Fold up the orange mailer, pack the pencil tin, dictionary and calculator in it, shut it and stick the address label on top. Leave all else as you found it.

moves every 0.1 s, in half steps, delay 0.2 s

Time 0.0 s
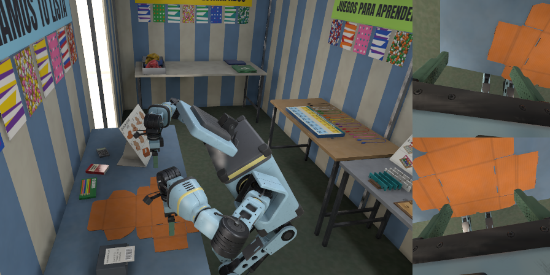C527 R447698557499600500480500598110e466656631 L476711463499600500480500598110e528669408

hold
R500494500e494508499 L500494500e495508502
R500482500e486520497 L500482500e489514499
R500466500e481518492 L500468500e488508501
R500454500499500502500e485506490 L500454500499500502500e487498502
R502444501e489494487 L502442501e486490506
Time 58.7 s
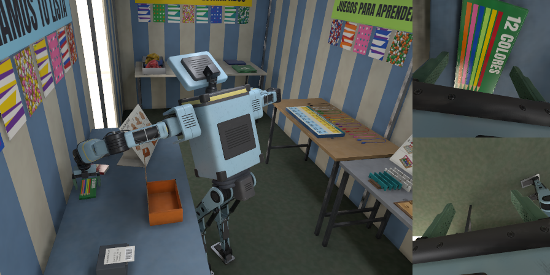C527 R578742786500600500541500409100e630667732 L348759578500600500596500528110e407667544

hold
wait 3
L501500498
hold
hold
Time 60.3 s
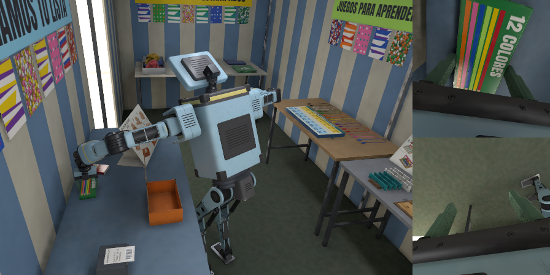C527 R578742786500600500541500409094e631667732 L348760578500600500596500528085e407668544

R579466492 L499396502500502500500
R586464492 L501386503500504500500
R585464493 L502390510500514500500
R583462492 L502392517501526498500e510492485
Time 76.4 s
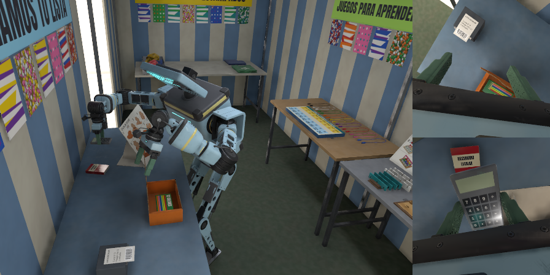C527 R353715638500600500498500600065e375669708 L442666493465589471449508586099e528660504

B497483429
B497482425
B497481421
B498480419
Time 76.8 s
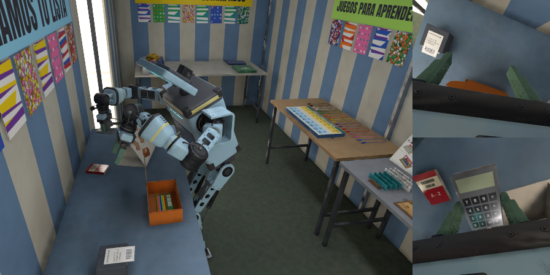C527 R352715680500600500521500598065e391669746 L405667519459589480470508595099e489660510

B498480418
B497480418
B497480419
B497481422
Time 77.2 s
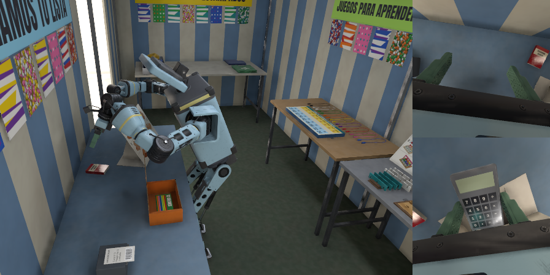C527 R359715718500600500541500591065e408669771 L377667550456589489491508599099e461660521

B497482426
R501500498 B498483431
B498484436
B498486443
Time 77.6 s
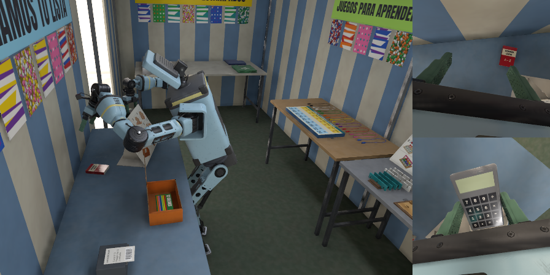C527 R378715761500600500563500578065e443669802 L353666593455589500516508598099e423660548

B499488450
B499490459
B499492467
B500494477
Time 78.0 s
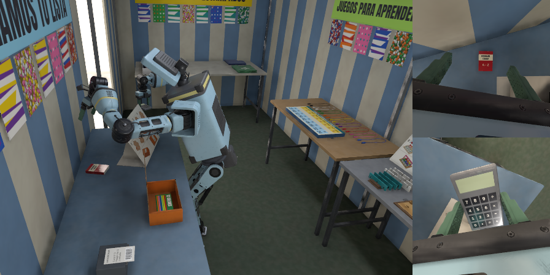C527 R395715783500600500574500567065e465669815 L344666622455589507531508595099e407660566

B500496486
hold
hold
hold
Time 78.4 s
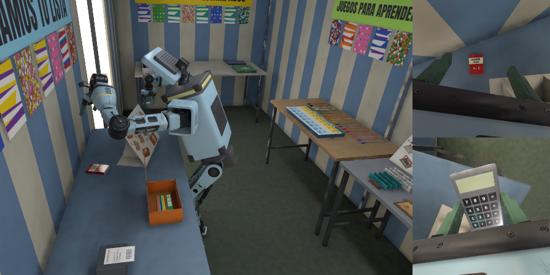C527 R401715790500600500577500564065e473669818 L342666631456589509535508593099e402660572

hold
hold
L498542495500496491512
L498584487500492484500
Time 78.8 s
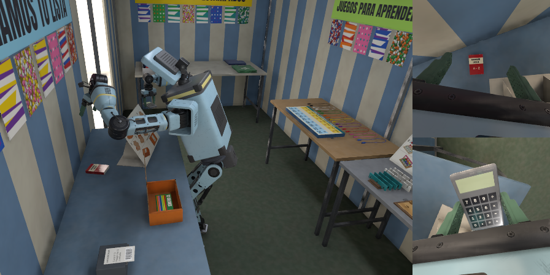C527 R401715790500600500577500564065e472669818 L342666631456589509535508593099e402660572

L497604485498488478500
L497600485497488480500
L498600487499490481500
L498598487499490481500
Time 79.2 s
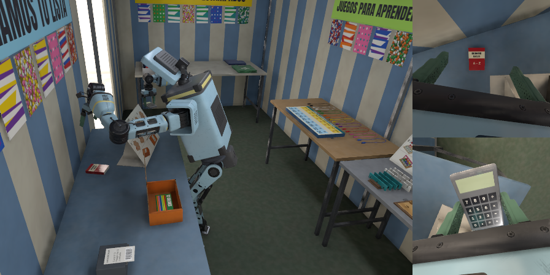C527 R401715790500600500577500564065e472669818 L342683629466594506530505595110e403666571

L498598487499488481500e504530502
L501600489499488481500e503528504
L503600490499488481500
L506600494499490481500
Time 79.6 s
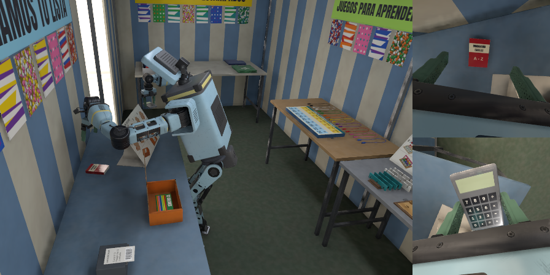C527 R401715790500600500577500564065e472669818 L341707626481598502521502598110e404675572

L509598496500490484500
L512598499499490486500
L513598500499490486500
L515590501499490488500
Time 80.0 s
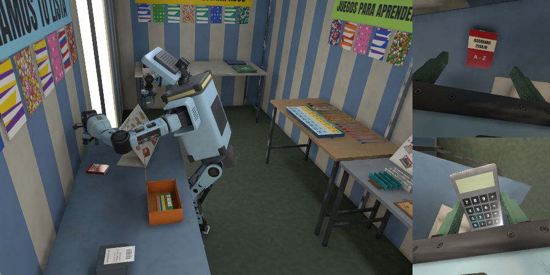C527 R401715790500600500577500564065e472669818 L343729625494600501514500599110e404684574

L511556501499494493500
L504520500
hold
L500500500
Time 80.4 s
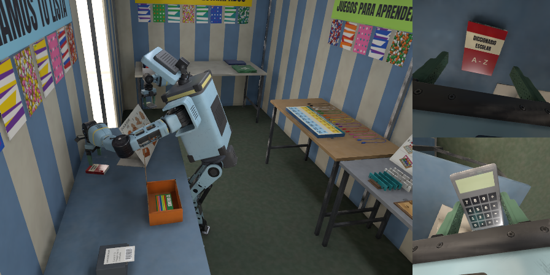C527 R401715790500600500577500564065e472669818 L345742625500600500509500600110e405689576

L500504500
L504534502e500506500
L507564504
L505568503
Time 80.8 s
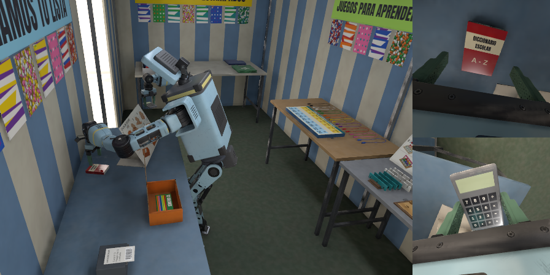C527 R401715790500600500577500564065e472669818 L345744625500600500509500600110e405690576

L502554501500502500500
L500546500
L500538500
L502522501
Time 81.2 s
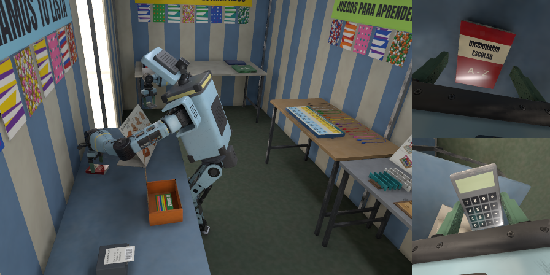C527 R401715790500600500577500564065e472669818 L346757625500600500510500599110e406695578

hold
hold
L498500499500500500465
hold
